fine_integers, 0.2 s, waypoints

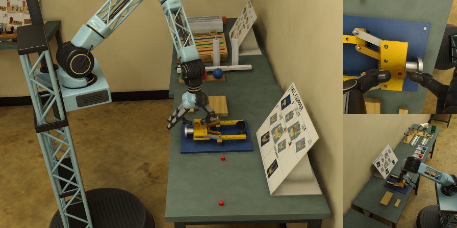R 525 -233 78, 1 0 -100, -95 33 -1, 36, tips 0 -31 157, 30 125 157, 0 29 160, -30 123 159. Camera -23 -1739 1113, 24 82 -52, 95 -32 -7
52520,-23255,7772,-18178,25521,-49,3642,0,-3077,15741,3034,12455,15717,0,2895,15993,-3035,12266,15890

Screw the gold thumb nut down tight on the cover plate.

52526,-23347,7813,-22755,21530,-25,3632,0,-3067,15751,3034,12439,15741,0,2984,16027,-3034,12458,15732
